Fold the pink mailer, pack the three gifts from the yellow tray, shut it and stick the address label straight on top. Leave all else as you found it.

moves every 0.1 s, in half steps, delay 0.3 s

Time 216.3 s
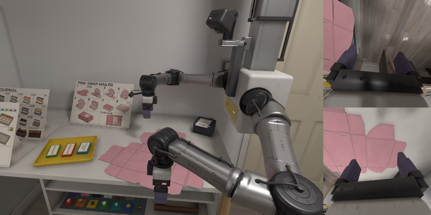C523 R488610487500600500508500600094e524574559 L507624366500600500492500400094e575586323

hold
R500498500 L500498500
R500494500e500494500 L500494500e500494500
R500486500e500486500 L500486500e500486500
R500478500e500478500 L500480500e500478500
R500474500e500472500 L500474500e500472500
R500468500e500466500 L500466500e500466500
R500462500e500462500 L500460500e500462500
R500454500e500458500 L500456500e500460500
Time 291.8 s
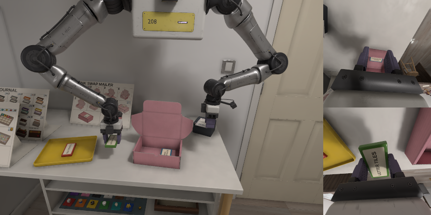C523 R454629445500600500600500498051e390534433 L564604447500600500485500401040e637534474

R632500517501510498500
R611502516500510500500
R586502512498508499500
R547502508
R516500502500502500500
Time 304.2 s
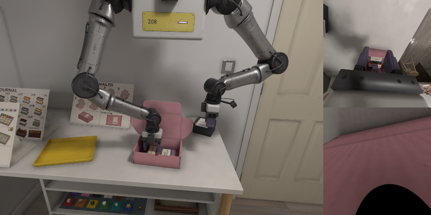C523 R495638450500600500599500485058e424553431 L564602447500600500485500401040e638533474

R500362500 L500474500
R498368499 L500476500
R498412499 L501480498
R500460500 L500484500
R502488501
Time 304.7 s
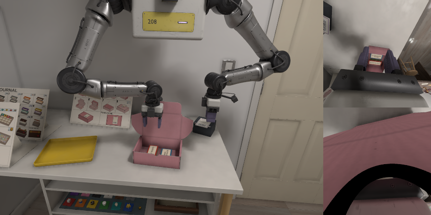C523 R495601450500600500599500485058e417548425 L564595447500600500485500401040e639531474

hold
L500500500
hold
B500499499
B499493490
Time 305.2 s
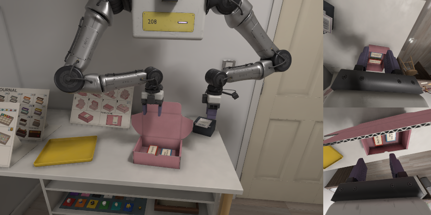C523 R495593450500600500599500485058e418547424 L564593447500600500485500401040e640531473

B498483474
B498475462
B498475464
B499484477
hold
hold
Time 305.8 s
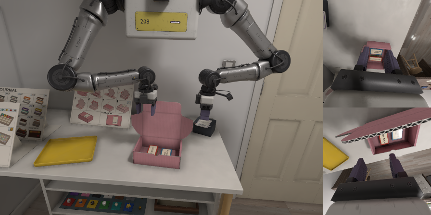C523 R483593452499600500597501476058e404547433 L552593443500600500476500403040e630531462

hold
hold
hold
hold
R499480502500524500481 L498500511500498500500
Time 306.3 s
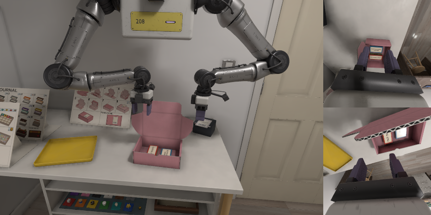C523 R482593452500600500597500475058e403547434 L550593442500600500475500403040e629531461

R495464504500548500500 L495498523500496500500
R482464522500572500500 L492498537500496500500
R469480540498586499500 L490500540500494500500
R461508549497592501500 L489502545500494500500
R458532550499594502500 L490504543497494501500
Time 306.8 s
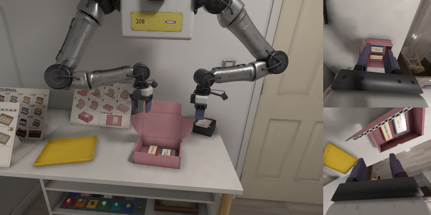C523 R481587454500600500584500446058e400549441 L550592447500600500477500403040e628531463

R459544548500592500500 L492512540497494501500
R459544548498590499500 L493520535500494500500
R465538539498578499500 L494526522500494500500
R474530531500560500500 L497524510500494500500
R486516515500534500500 L501516503
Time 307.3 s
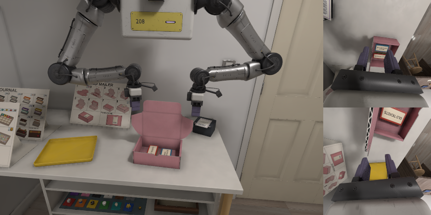C523 R470594467500600499514499401039e388548470 L547595458500600499483499402040e626533470

hold
hold
hold
hold
hold
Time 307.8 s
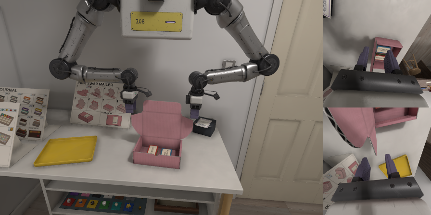C523 R466598471500600499485499401039e385546478 L547598459500600499485499401040e625534472

R502500501
R503500499
hold
R500500500
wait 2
R500528500 L498528499
R500554500500500500480 L497556498500500500480
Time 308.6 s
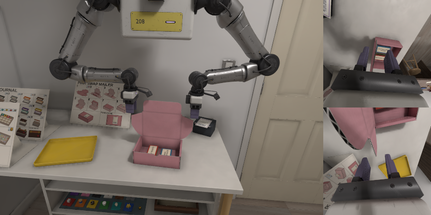C523 R467598471500600499485499401039e385546478 L547598459500600499485499401040e625534472

R500560500 L497562498
R501550498500502500460e507506492 L501550498500500500460
R501530498 L500528500
L500510500
hold
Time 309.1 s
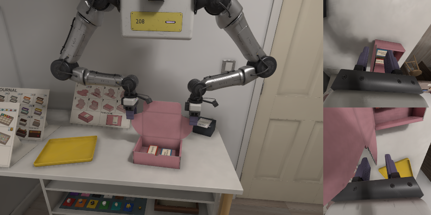C523 R467610471500600499485499401039e387547478 L546610459500600499485499401039e622537472

hold
R500500500
hold
hold
hold
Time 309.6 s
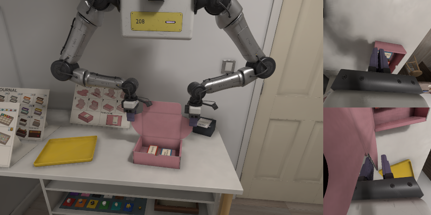C523 R467611471500600499485499401014e387547477 L546611459500600499485499401002e622537472

hold
R501500498500496500500 L499500497500504500500
R499500490500480500500 L497500489500520500500
R501500479500460500500 L495500481498540499500
R502498469497438501500 L489498472496560500500
